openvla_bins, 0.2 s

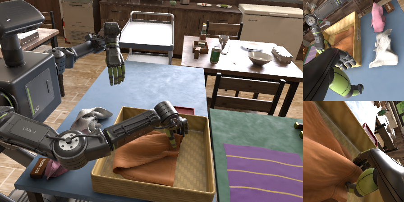R 93 155 943, 21 86 47, 20 -51 84, 42, tips 15 22 124, 21 78 125, 4 82 125, -12 79 121, -28 81 109. L -181 -100 1103, -5 85 53, -26 -52 81, 52, tips 15 -14 124, 21 -80 125, 4 -80 125, -12 -81 122, -28 -83 109. Base. Camera 667, 5 -85 -52

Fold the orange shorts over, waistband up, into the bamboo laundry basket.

128 128 128 128 128 128 79 127 128 128 128 126 128 128 125 128 128 124 128 128 123 128 128 128 128 128 128 128 137 128 128 128 128 128 128 128 128 128 128 128 128 128 128 128 128 128 128
